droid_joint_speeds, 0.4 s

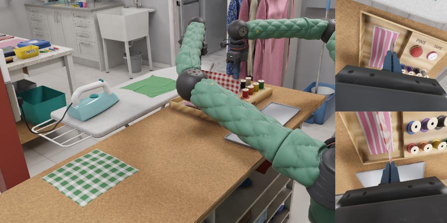R joints 126 56 -105 117 -66 95 60, 639 -269 179, 0 0 -100, -2 -100 0, 2. L joints 105 -6 -83 55 99 -102 -118, 851 -273 179, 0 0 -100, -2 -100 0, 2. Torso joints 445. Base. Camera -46 1071 706, 58 -70 -42, -79 -61 -5

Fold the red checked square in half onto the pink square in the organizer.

[0.00, 0.10, -0.07, -0.03, -0.08, 0.00, 0.01, 0.96, -0.02, -0.27, -0.01, -0.39, -0.07, 0.01, -0.30, 0.95, 0.002, 0.000, 0.000, 0.000]
